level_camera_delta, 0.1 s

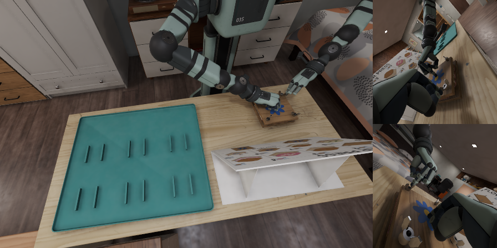R 338 576 423, 47 88 -1, 83 -44 -34, 0, tips 17 37 67, 14 40 105, 5 36 62, -8 34 55. L 415 566 487, -22 96 -19, 73 29 61, 0, tips 18 -37 68, 15 -38 104, 5 -36 63, -9 -34 56. Base. Camera 619, -3 85 52, 100 4 0

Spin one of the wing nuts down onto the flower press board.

R499518501502500503500t500500500i500501500m500500500r500500500 L486502489500500500500t500499500i500498501m500500500r500500500 B500500500
